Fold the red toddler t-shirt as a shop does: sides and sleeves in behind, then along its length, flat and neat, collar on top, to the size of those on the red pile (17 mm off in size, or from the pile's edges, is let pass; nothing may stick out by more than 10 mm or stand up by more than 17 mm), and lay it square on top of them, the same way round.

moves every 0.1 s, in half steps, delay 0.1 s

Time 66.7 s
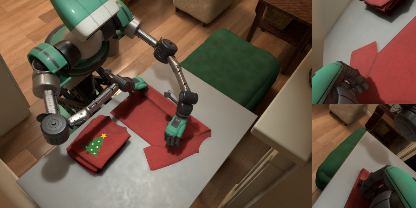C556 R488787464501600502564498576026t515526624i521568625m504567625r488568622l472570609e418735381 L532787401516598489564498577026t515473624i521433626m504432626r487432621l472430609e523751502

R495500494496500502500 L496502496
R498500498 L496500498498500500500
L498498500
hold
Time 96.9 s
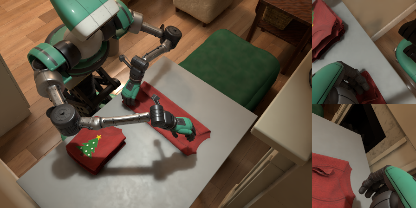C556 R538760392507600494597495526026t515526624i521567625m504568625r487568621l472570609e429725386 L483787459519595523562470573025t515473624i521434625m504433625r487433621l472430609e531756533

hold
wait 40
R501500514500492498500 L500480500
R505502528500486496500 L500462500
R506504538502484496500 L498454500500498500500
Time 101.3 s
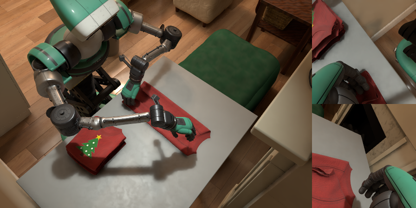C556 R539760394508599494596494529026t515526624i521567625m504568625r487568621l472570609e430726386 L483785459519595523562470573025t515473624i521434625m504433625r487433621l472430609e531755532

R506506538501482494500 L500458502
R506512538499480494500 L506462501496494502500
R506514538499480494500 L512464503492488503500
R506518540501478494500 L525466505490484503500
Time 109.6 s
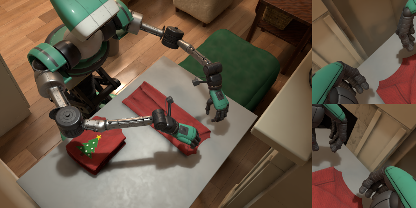C556 R547773394516598513595488473029t515525625i521569625m504569625r487569621l472571609e431730387 L575773422488598487447505585029t515475624i521432625m504431625r487431621l472429609e532748522

R501516488505520506500 L493516477500492502500
R499518488505520506500 L492516479500492502500
R499516490504518504500 L494516479498492502500
R499518488504518504500 L494516481498492502500
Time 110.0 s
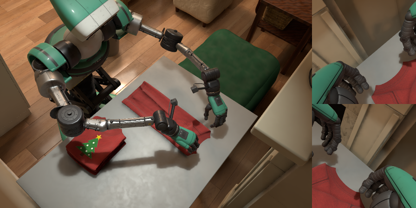C556 R547777391515598515590493457029t515525625i521569625m504569625r487569621l472571609e433729388 L573777417487598486442504581029t515475624i521432625m504431625r487431621l472429609e531749519

R501518490504518504500 L492516481498494502500
R501518492504516504500 L492514483498494502500
R500512496502510502500 L495510488
L498502496500498500500
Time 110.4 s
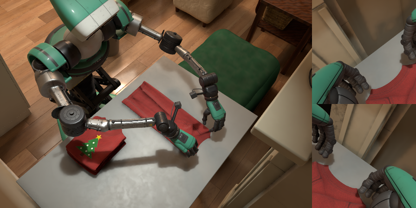C556 R547781389514598516585496448029t515525625i521569625m504569625r487569621l472571609e434730388 L572780414486598484439504579029t515475624i521432625m504431625r487431621l472429609e529750516

Le502492502
hold
hold
R500506502500500502500 L498506500
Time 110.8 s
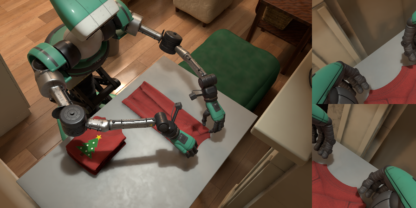C556 R547781389515598516585496447029t515525625i521569625m504569625r487569621l472571609e434730388 L572780414486598484438504579029t515475624i521432625m504431625r487431621l472429609e530749517

R500510502502500504500 L498512500502500502500
R498514502502500504500 L498516500502500504500
R498516502502500504500 L498518500502502504500
R498518502 L496520502502502504500
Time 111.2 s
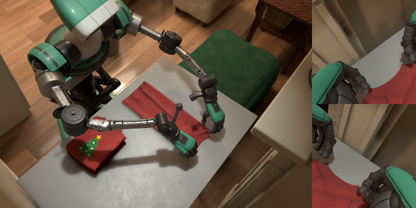C556 R547783389512598517585498447029t515525625i521569625m504569625r487569621l472571609e435731389 L572783414485598486438502579029t515475624i521432625m504431625r487431621l472429609e529750516

R500518502502500504500 L496520502
R500516502 L498518502502500502500
R498514502502500502500 L498514502502500502500
L498508502502500502500
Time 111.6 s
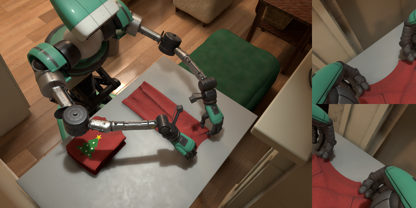C556 R547787390510598518585501447029t515525625i521569625m504569625r487569621l472571609e436733390 L571787414483598487439500579029t515475624i521432625m504431625r487431621l472429609e529752515

L498502500
R500498500
hold
hold
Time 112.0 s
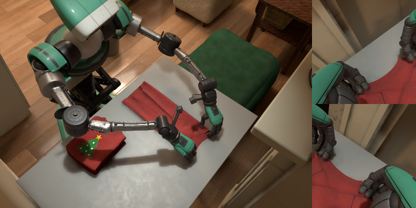C556 R547788390510598519585501447029t515525625i521569625m504569625r487569621l472571609e436733390 L571788414482598488439499579029t515475624i521432625m504431625r487431621l472429609e529752515

hold
R500500502 L498500500
R500504502 L498502500
R500506502 L498506500
R500506502 L500506500
R500506502 L498506498
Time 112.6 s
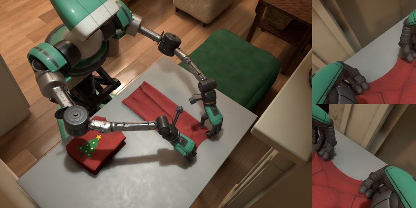C556 R547789390510598519585501447029t515525625i521569625m504569625r487569621l472571609e436734390 L571789414482598488439499579029t515475624i521432625m504431625r487431621l472429609e528752515

R500506502 L498506498
R500508500 L498506498
L498508500
R500508502
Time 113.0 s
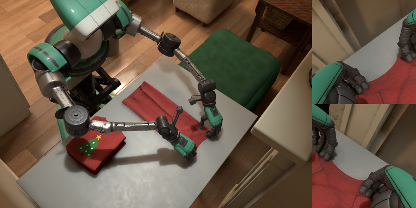C556 R547789390510598519585501447029t515525625i521569625m504568625r487569621l472571609e436734390 L571789414482598488439499579029t515475624i521432625m504431625r487431621l472429609e528752515

Rr500501500 L500508500
hold
Rt501500499m501502501r501501500 L500510498
R500508500
Lm499499501
R500508500m500502502r500501501 Lr500499501
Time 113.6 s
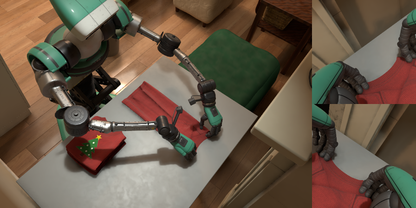C556 R547789390511598518585501447029t515525624i521569625m505568624r488569621l472571609e436734390 L570789414483598488439499579029t515475624i521432625m504432625r487431621l472429609e528752515

Rt500503500i500499500m499501501r499495500l500495500
Rt500507499i500496499m499499500 L500510500
Rt501511498i500494499m500498500 Lr500499500
Rm500498500r500497500
Rt500503500i500498500l500498500 Lt501500500m500498501
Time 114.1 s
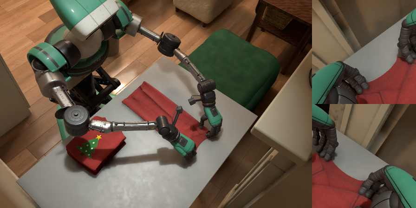C556 R547789391511598518585501447016t516533622i521563624m504566624r487565621l472566609e436734390 L570789414483598488439499579029t515475624i521432625m504432625r487431622l472429609e528753515

Rr500497500l500498500
Rt499498501m500499501r500497500l500497500
Rt499498501
Rt499497501r500498500 Lm501498501
Rr500498500l501499500
Ri500500501r500498500l501499500
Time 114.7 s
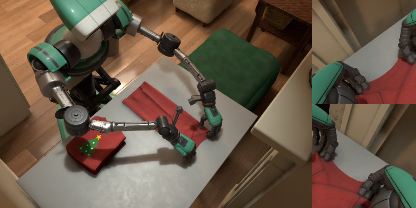C556 R547789391511598518585501447018t515531624i521563625m504564624r487561621l473562609e436734390 L571789414483598488439499579029t515475624i521432625m505432625r488431621l472429609e528753515

R498508500t500506499i500497500m500498500 L498510500t500495500i500504500m500504500r500505500l500505500
R496508502t502518494i500490497m500495499l500499500 L496508502
R494510505t503530487i499484494m500492497r500498500l500499500 L494508505i500504500m499505500r500505500l500505500
R492508505t503528486i499485494m500491497l500498500 L495508507t500496500i500504500m499505500r500505500l500506500
R492508505t503521489i499487495r500497500l500498500 L494508505t500496500i500504500r500505500l500506500
